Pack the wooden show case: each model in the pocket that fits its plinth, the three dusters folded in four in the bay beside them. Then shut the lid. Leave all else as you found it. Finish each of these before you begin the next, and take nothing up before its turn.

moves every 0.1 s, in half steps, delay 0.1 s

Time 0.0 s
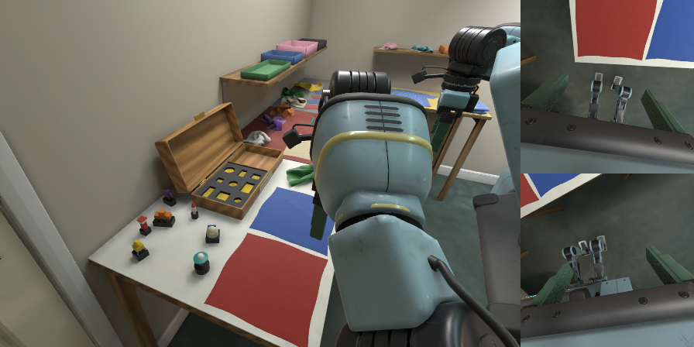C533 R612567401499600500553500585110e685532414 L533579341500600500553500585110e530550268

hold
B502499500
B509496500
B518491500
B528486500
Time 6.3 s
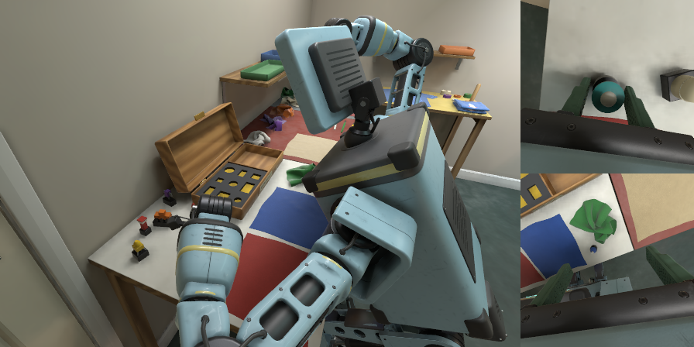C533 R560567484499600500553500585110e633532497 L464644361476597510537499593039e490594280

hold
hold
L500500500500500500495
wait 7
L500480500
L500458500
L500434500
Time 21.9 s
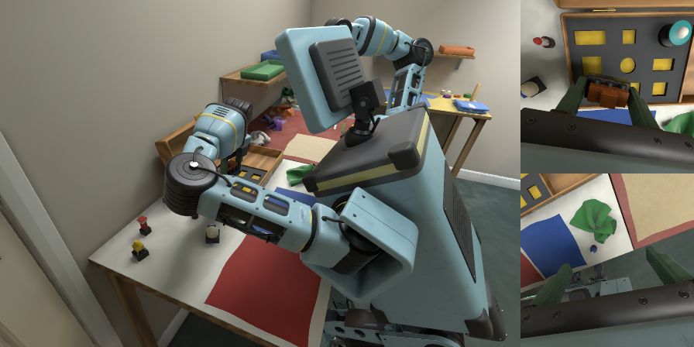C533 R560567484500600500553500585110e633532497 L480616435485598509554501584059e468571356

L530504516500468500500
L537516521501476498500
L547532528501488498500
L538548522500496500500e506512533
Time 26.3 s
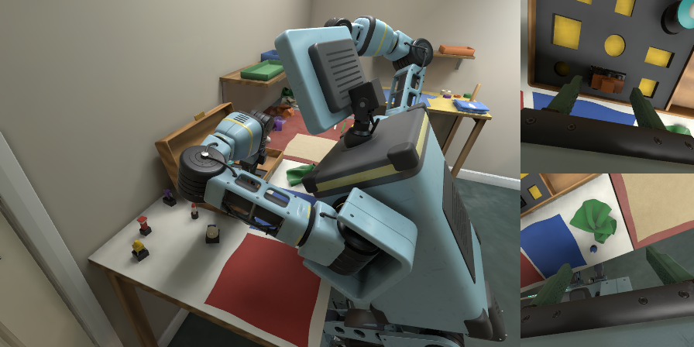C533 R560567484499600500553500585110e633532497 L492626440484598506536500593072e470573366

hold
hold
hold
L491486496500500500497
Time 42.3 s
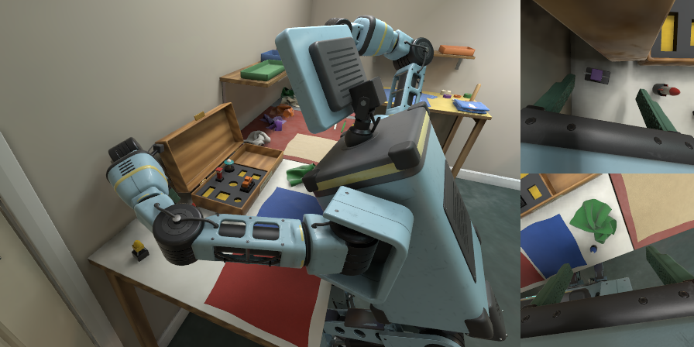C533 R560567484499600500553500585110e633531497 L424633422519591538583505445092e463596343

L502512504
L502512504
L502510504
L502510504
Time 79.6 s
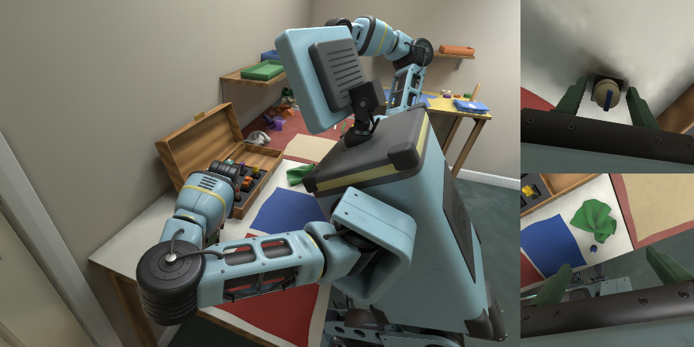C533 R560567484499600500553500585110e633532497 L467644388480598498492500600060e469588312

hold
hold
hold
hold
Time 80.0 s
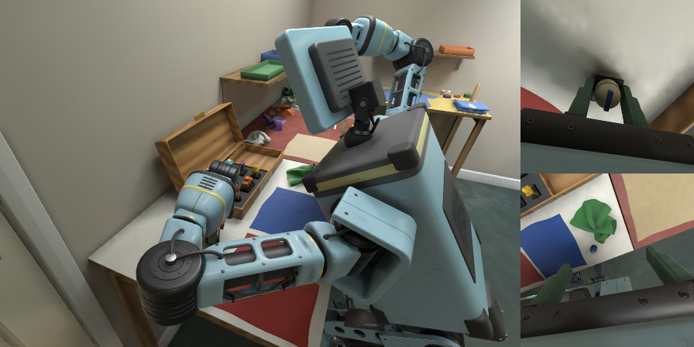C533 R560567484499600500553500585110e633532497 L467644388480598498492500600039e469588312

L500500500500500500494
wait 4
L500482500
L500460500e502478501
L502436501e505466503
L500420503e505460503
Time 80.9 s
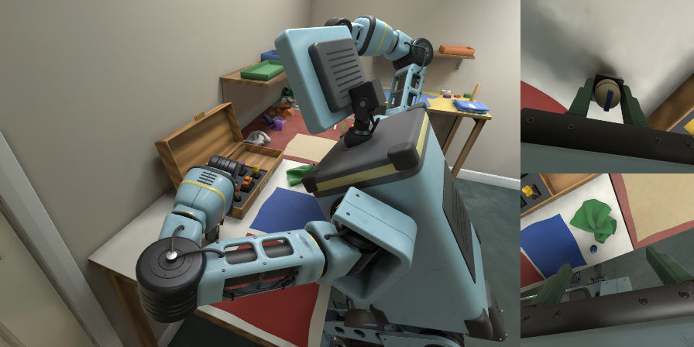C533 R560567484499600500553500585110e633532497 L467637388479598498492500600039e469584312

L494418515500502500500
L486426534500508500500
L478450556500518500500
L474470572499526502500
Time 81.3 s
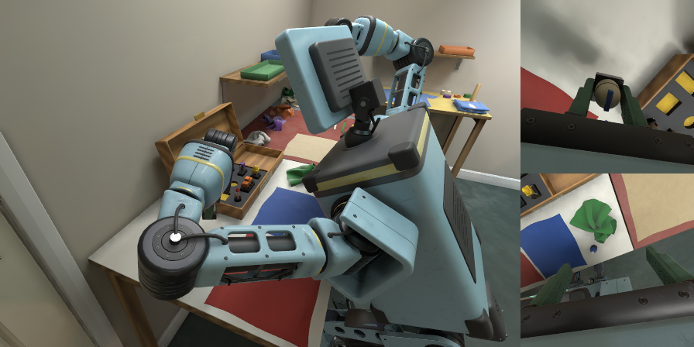C533 R560567484500600500553500585110e633532497 L465622395479598500499500600039e468578319

L480486581499530502500
L491492586502530501500
L507494588502530501500e494488574
L521496585502528501500e498486572
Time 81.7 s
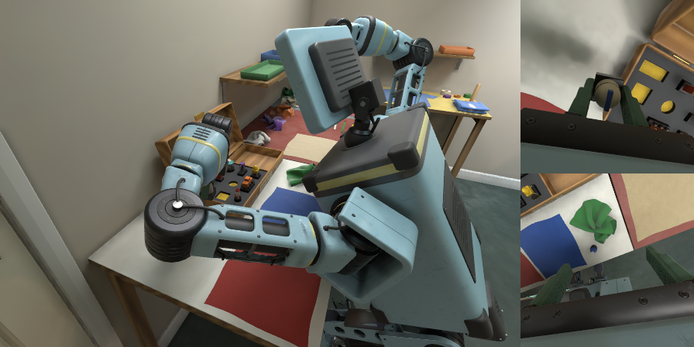C533 R560567484500600500553500585110e633532497 L462619413480598504521500598039e466576335

L534504577502526501500e500492566
L536516567500524500500
L527536546500516500500
L515548528
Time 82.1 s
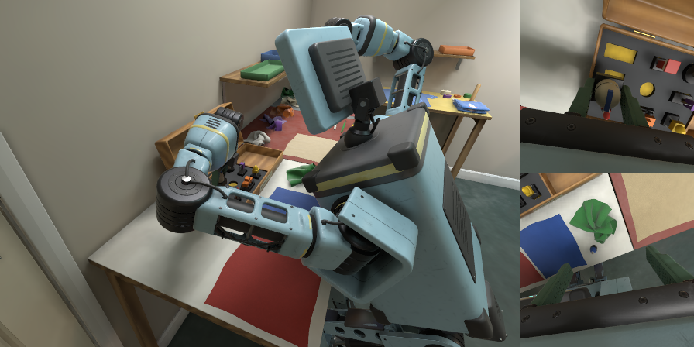C533 R560567484499600500553500585110e633532497 L469623427480598507537501593039e466576347

L506546512
L500534503
L500518500
hold
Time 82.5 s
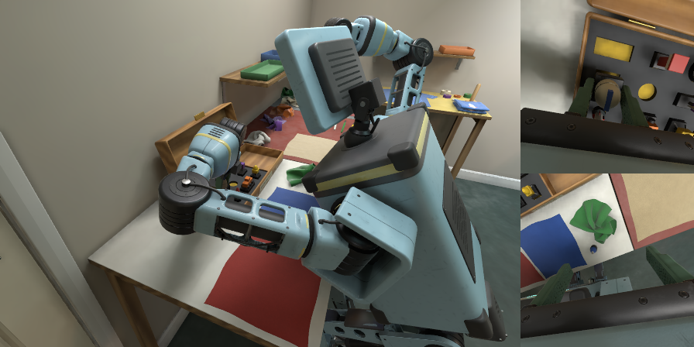C533 R560567484499600500553500585110e633532497 L470630428480598508537500593039e465580349

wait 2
L498502499
L498508499
L501512498
L501512498500502500500
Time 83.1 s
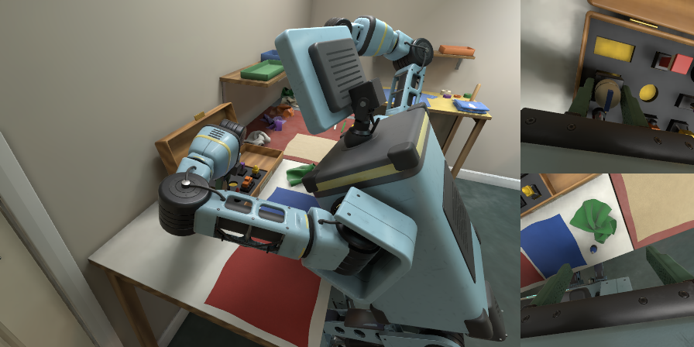C533 R560567484499600500553500585110e633532497 L470631428480598508537500593039e465581348

L500510500
L500510500
L500510500
L500510500
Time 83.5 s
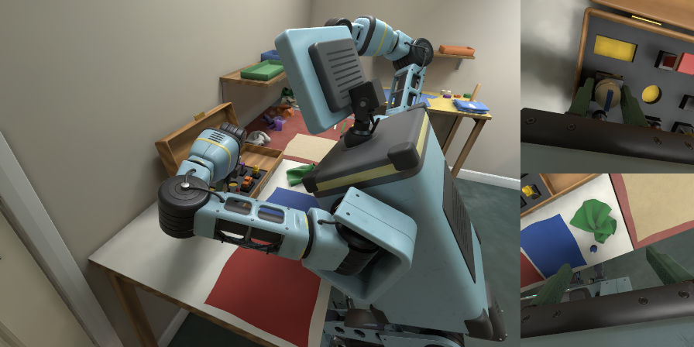C533 R560567484499600500553500585110e633532497 L470634428480598508538500593039e465582348

L500508500
L500510500
L500510500
L500510500
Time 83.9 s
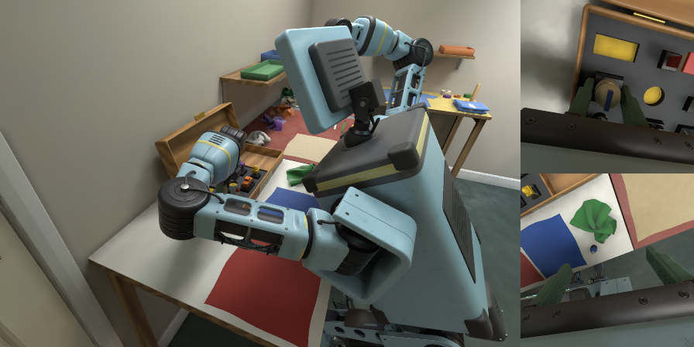C533 R560567484499600500553500585110e633532497 L470636428480598508538500593039e464583348

L500506500
hold
hold
L500502500500500500511
hold
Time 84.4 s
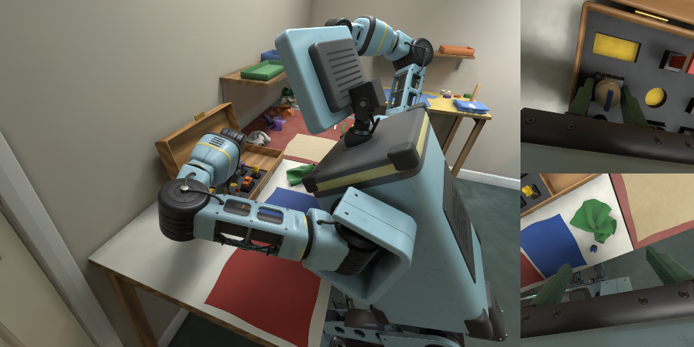C533 R560567484499600500553500585110e633532497 L470637428480598508538500593039e464583348

hold
hold
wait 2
L500496500
L501486498e503484500
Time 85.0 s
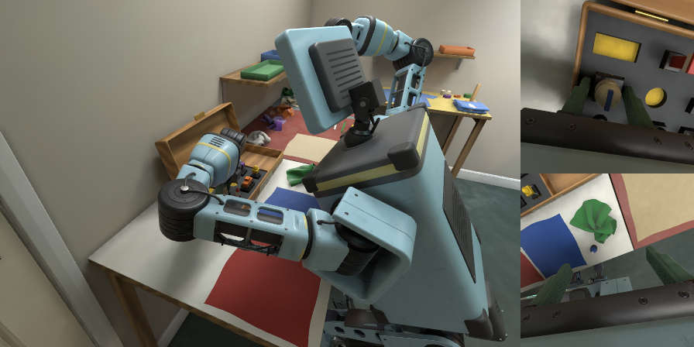C533 R560567484499600500553500585110e633532497 L470637428480598508538500593050e464583348

L503472500
L506458499
L506452499
L504448498
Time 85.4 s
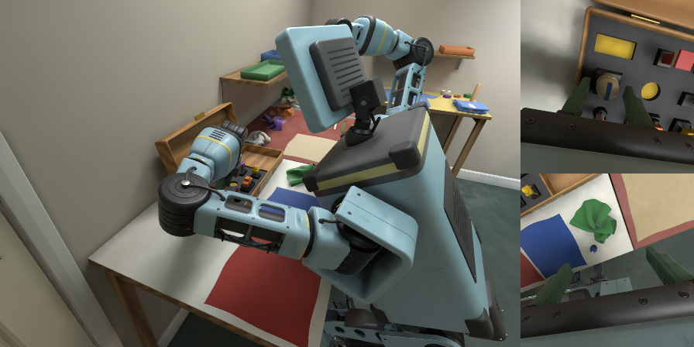C533 R560567484500600500553500585110e633531497 L471629428480598508538500593050e465579348

L504458498
L503476500
hold
hold
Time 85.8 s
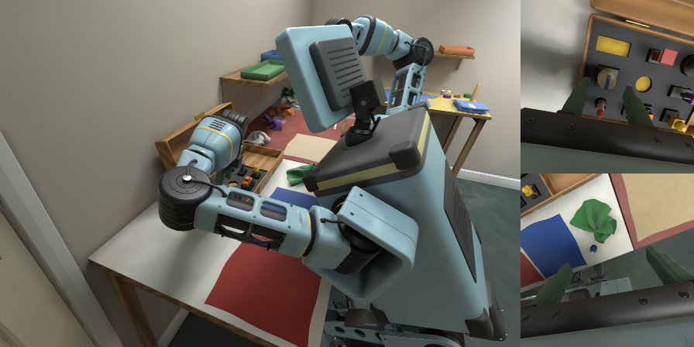C533 R560567484499600500553500585110e633531497 L471623427480598508538500593050e466576348

hold
L486496485500494497503
L470490469498488496507
L453482452499480494500
L442478443499476492505e501494450
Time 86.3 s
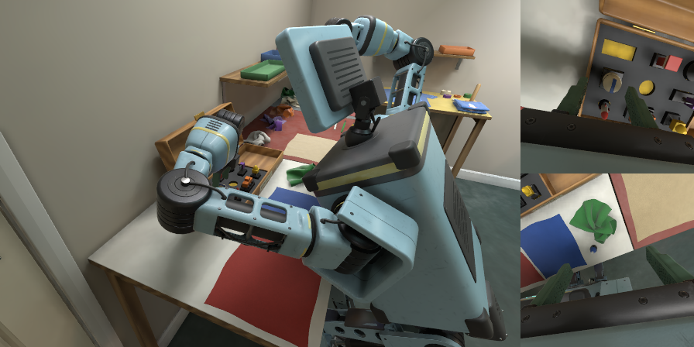C533 R560567484499600500553500585110e633531497 L467622423482598506532500595057e465577343

L441482442498472489500e503494451
L443488448499470487507
L451494458499468487500
L460500467500468486506
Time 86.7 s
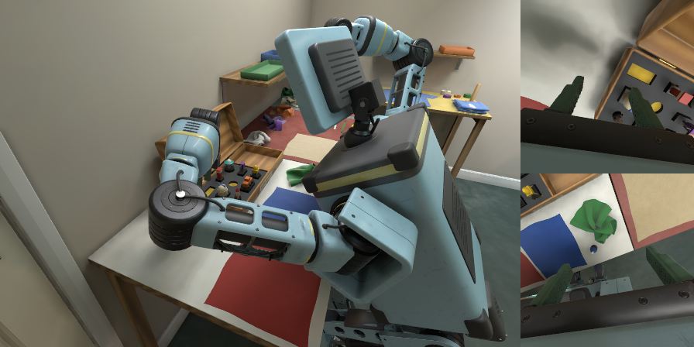C533 R560567484499600500553500585110e633532497 L455618411489599502511499599069e466577334

L465504473500468486500
L466506476500468486506
L466506479500468486500
L467508481501468484505
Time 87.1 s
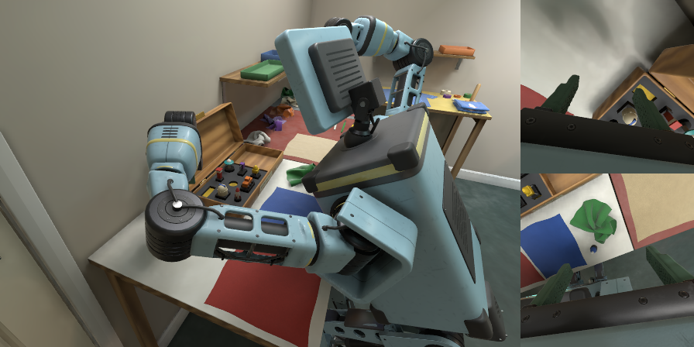C533 R560567484499600500553500585110e633532497 L447619406500600501487499599081e465579331

L472508488504470483500
L479508492507472483503
L486506500510474482500
L489506502514476480503
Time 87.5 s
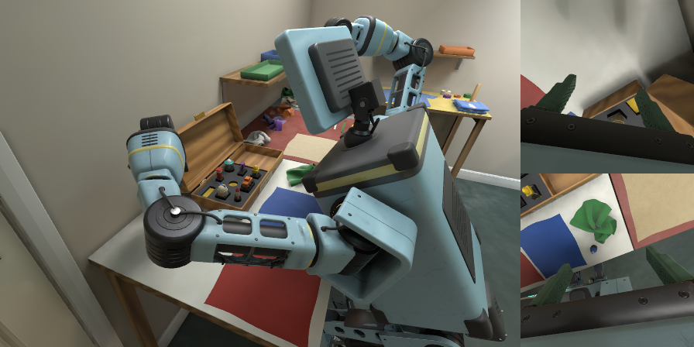C533 R560567484499600500553500585110e633532497 L441621403512599507465498594089e465582330

L490506503517476480500e500512483
L491506506518476478504
L493506507518478478500
L491506509517478480503
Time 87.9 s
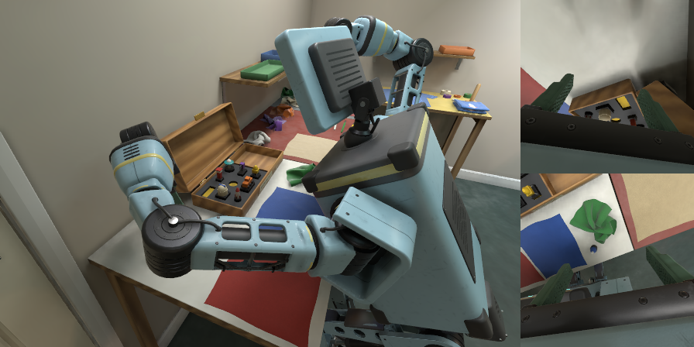C533 R560567484499600500553500585110e633532497 L439622404525594521449494586096e465585327

L493506510517476480500
L493506510517476480503
L493506510517476480500
L492504511518476478503
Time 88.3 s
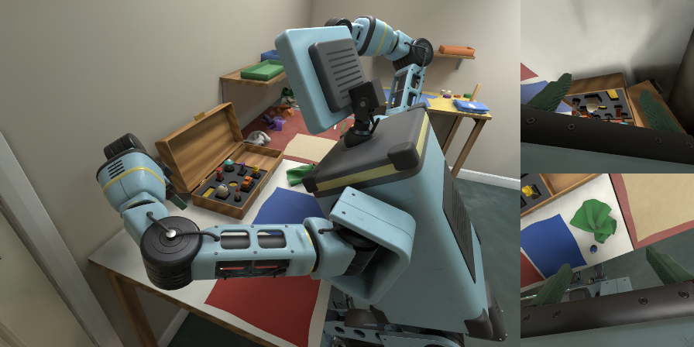C533 R560567484499600500553500585110e633532497 L438623406533586538434493574102e465590324

L492504511518478478500
L492504511518478478503
L492504511517476480500
L492504511517476480500
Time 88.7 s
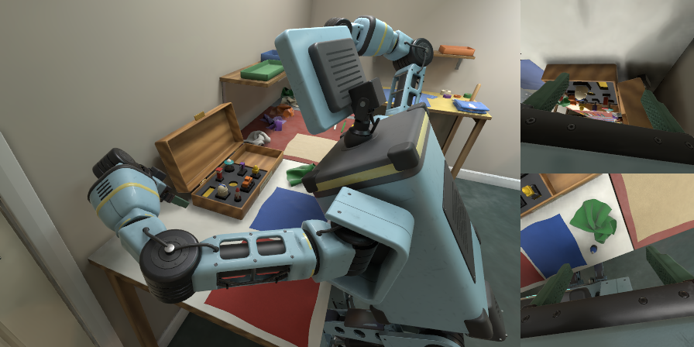C533 R560567484499600500553500585110e633532497 L436624409538575554421496561108e465595321

L492504511518478478500e504520483
L491506513519482477500e502520490
L490506515520486475500e501524498
L489508516519488472500e498526506
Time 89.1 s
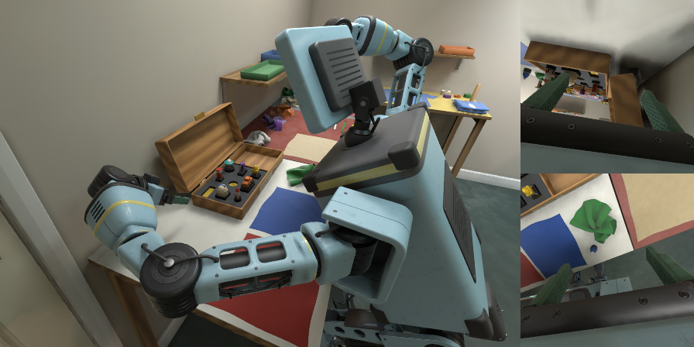C533 R560567484499600500553500585110e633532497 L434625411540560569413503548108e466600319

L489504516519490472500e499530512
L489506516519490472500e500540514
L490504515519490472500e501542513
L492504514518490471500e504548512
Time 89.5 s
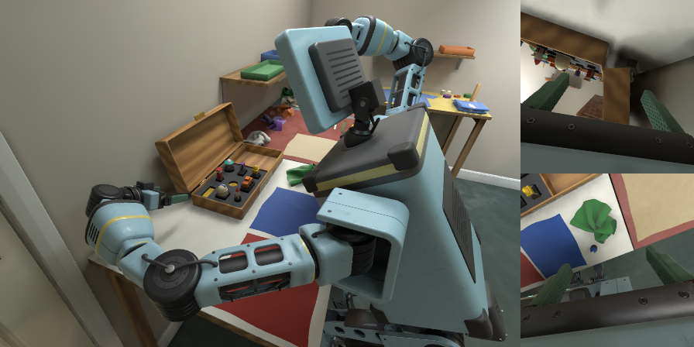C533 R560567484499600500553500585110e633532497 L432626415545540580411515542108e466607322

L492500514521490471500e505548511
L492502514519490472500e506548512
L493508520515492479500e506546519
L494510525511494484500e504538525
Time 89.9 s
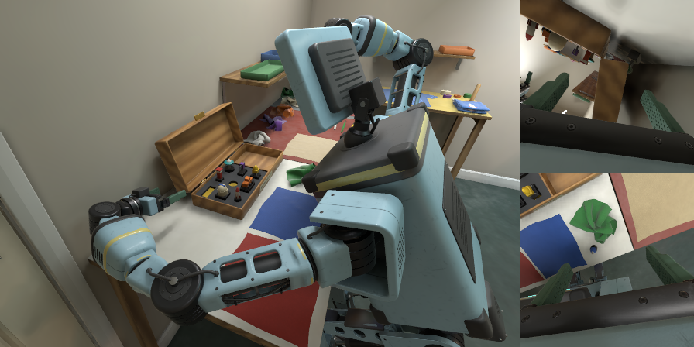C533 R560567484499600500553500585110e633532497 L430627418545520587412528539108e467617325

L498512528e502530528
L502512528e503524527
L503506519
hold
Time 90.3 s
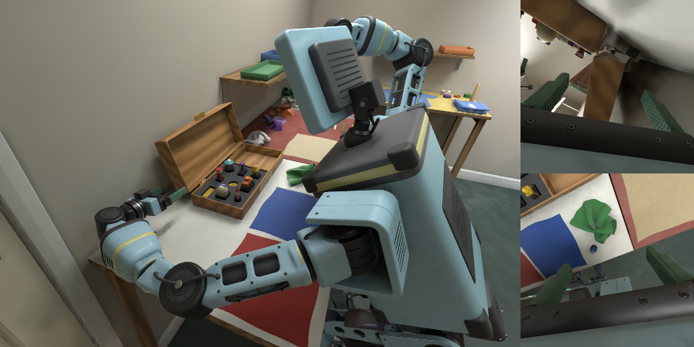C533 R560567484499600500553500585110e633532497 L430629424544514589413531539108e468622330

hold
hold
L500500500
L502502504
L504504508
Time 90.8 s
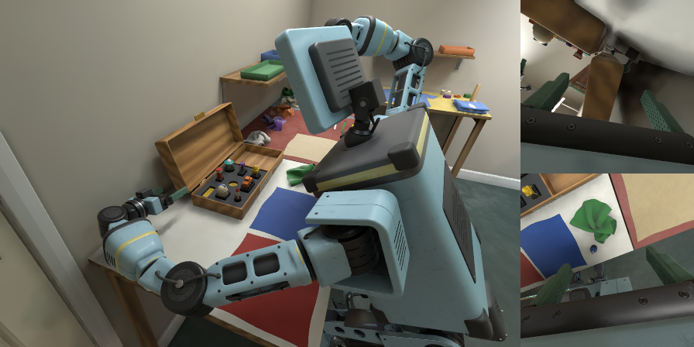C533 R560567484499600500553500585110e633532497 L430629424544514589413531538108e468622330

L505504511e503512507
L505504511
L505504511
L503502510
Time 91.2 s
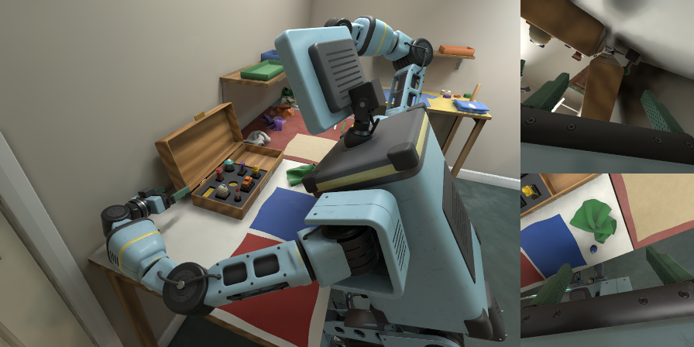C533 R560567484499600500553500585110e633532497 L431630427544514589413531539108e468624331

L506504509
L506506509
L505504511
L503502510
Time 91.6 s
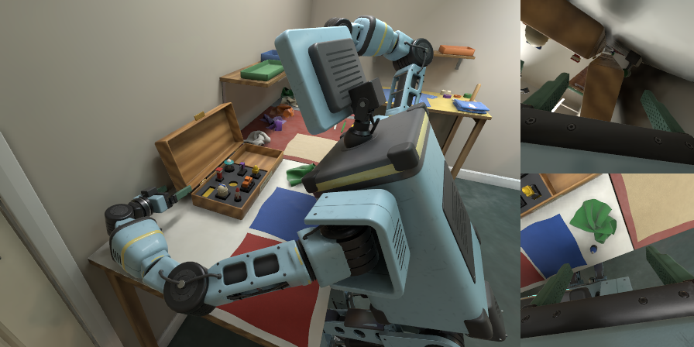C533 R560567484499600500553500585110e633532497 L432631429544514589413531539108e468625332

L503504510
L505504511
L505504511
L505504511
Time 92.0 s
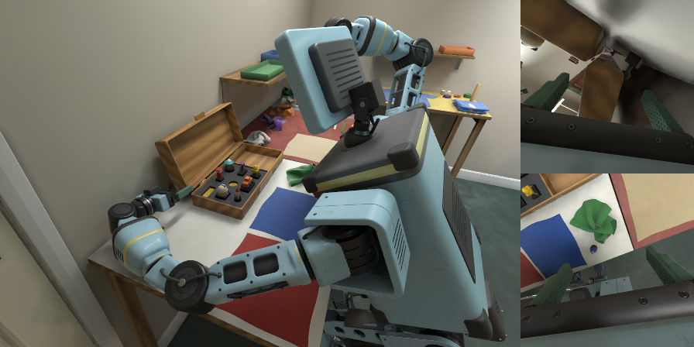C533 R560567484499600500553500585110e633532497 L433631431544514589413531538108e468625333

L505504511
L505504511
L505502511
L505502511
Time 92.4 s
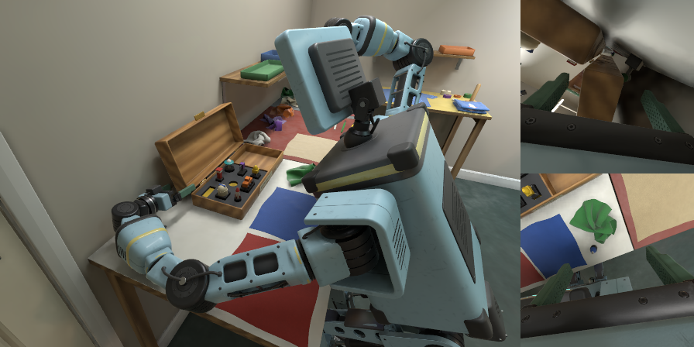C533 R560567484499600500553500585110e633532497 L434632433544514589413531539108e468626334

L505502511
L506504509
L506504509
L505504511
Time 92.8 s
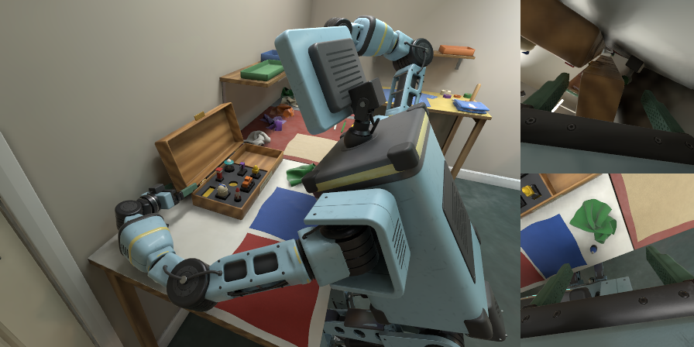C533 R560567484499600500553500585110e633532497 L435633435544514589413531539108e469626335

L505502511
L503502510
L503502510
L503502510
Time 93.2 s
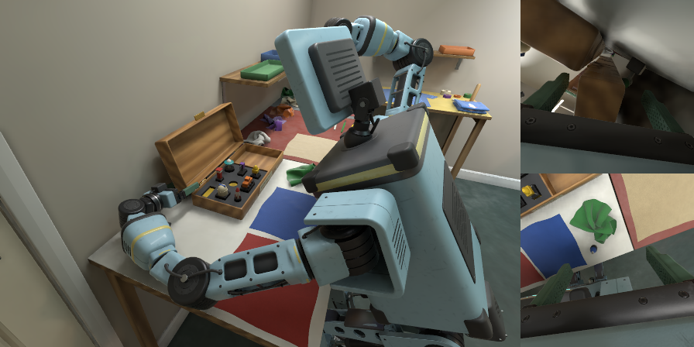C533 R560567484499600500553500585110e633532497 L436633437544514589413531539108e469627337

L505502511
L505502511
L505502511
L505502511
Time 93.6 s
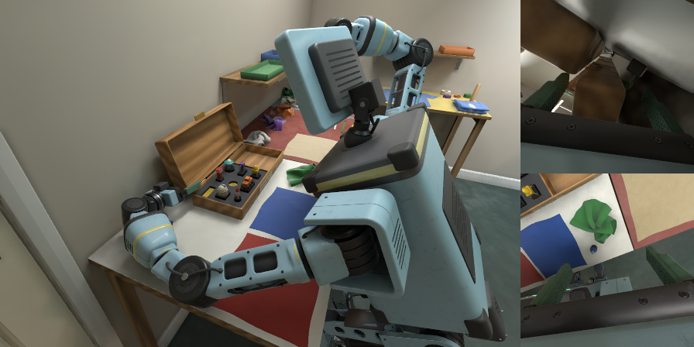C533 R560567484499600500553500585110e633532497 L437634440544514589413531539108e469627338

L505500511
L505500511
L505502511
L505502511
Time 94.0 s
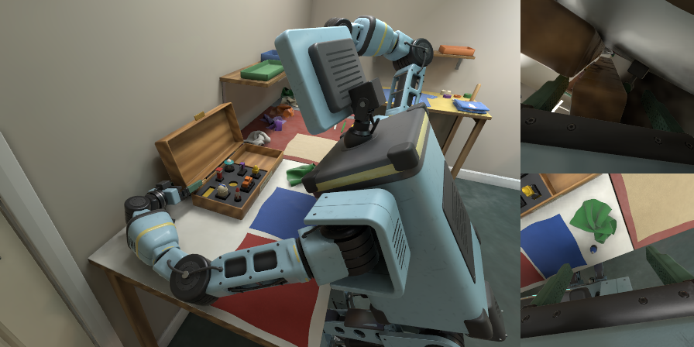C533 R560567484499600500553500585110e633532497 L438634442544514589413531539108e469628339

L505502511
L505502511
L505502511
L505502511
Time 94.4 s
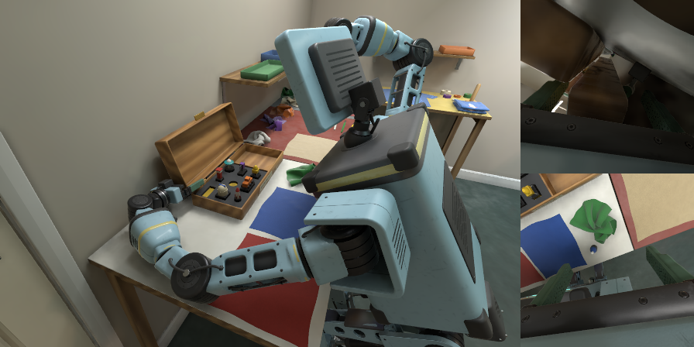C533 R560567484499600500553500585110e633532497 L439634444544514589413531539108e469628341

L505502511501500498500
L506500509501504498500
L507500507503508500500
L509500509503512500500
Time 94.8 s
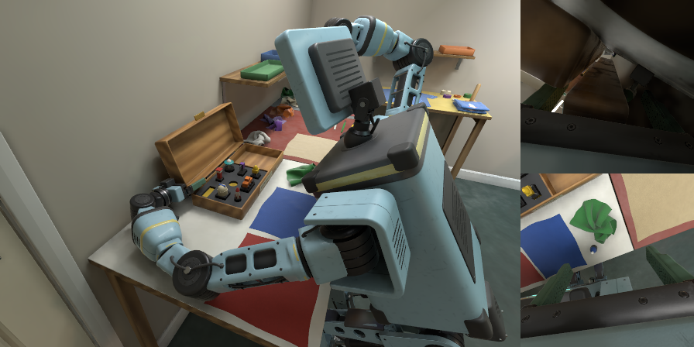C533 R560567484499600500553500585110e633532497 L440634446547513587414531541108e469628344

L509500509504512498500
L505498506504512498500
L503500502503508500500
hold
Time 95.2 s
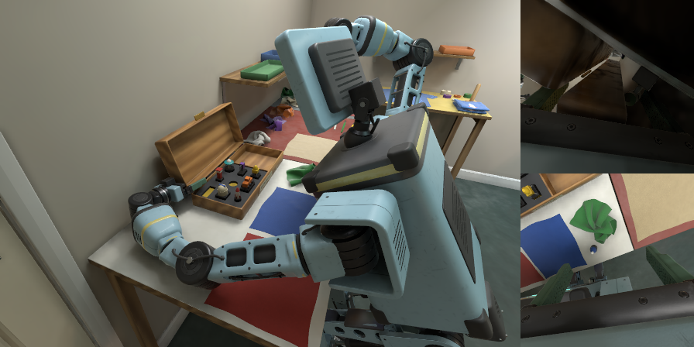C533 R560567484499600500553500585110e633532497 L441634447553510584418530549108e469627350

L500500500498498499500
L500500500498498499500
hold
hold
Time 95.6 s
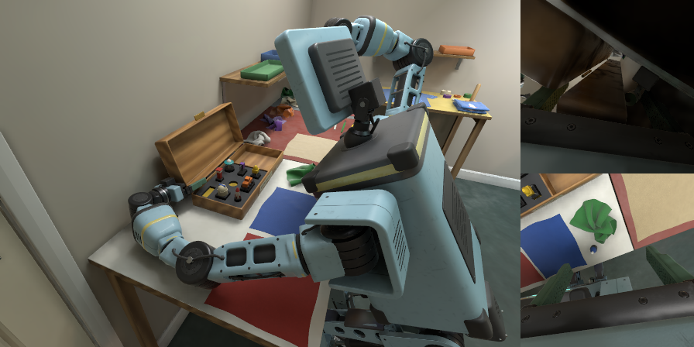C533 R560567484499600500553500585110e633532497 L441634447553510584418531548108e469628349

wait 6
L501500498
L503500500
hold
hold
L503500500
hold
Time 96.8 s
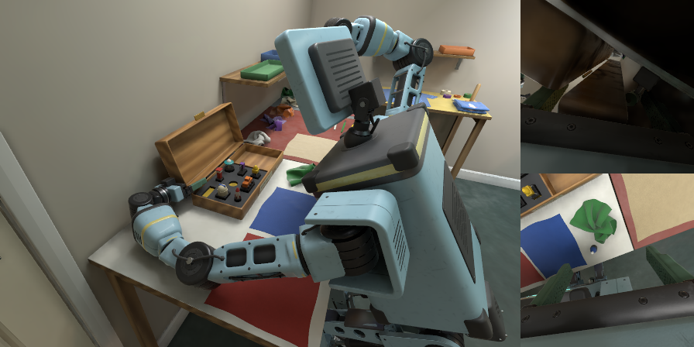C533 R560567484499600500553500585110e633532497 L442634447553510584418531548108e469628348

hold
hold
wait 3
L501498498
hold
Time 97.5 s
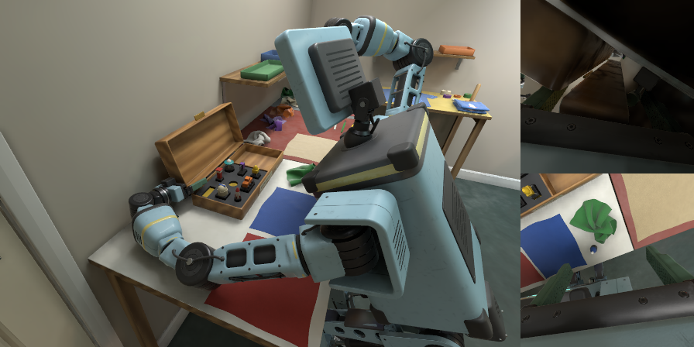C533 R560567484499600500553500585110e633532497 L442634447553510584418531548108e469628348

L500500500
hold
L500500497
hold
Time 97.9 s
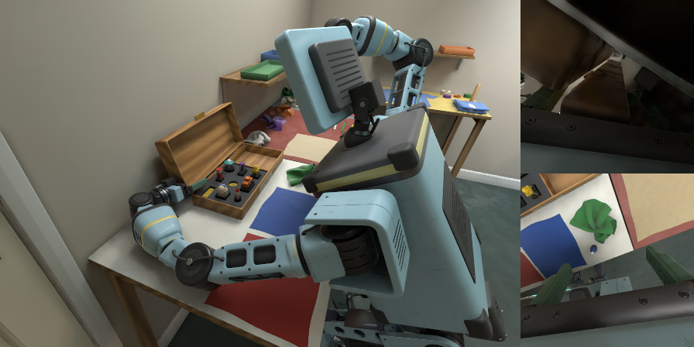C533 R560567484499600500553500585110e633532497 L442634447553510584418531548108e469628348

L499500494
L499500492
L497500490
L497498490
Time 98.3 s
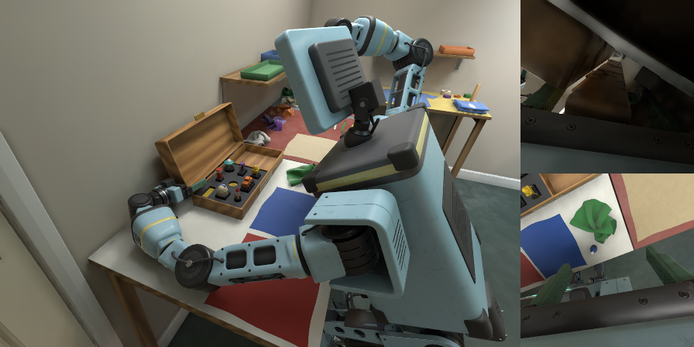C533 R560567484499600500553500585110e633532497 L442634445553510584418531548108e469628347

L497498490
L497500490
L499500492
L499500492
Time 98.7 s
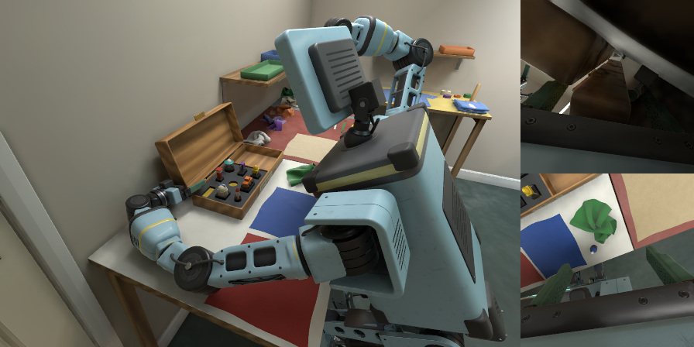C533 R560567484499600500553500585110e633532497 L441634443553510584418531548108e469628345

L499500492
L497500493
hold
hold
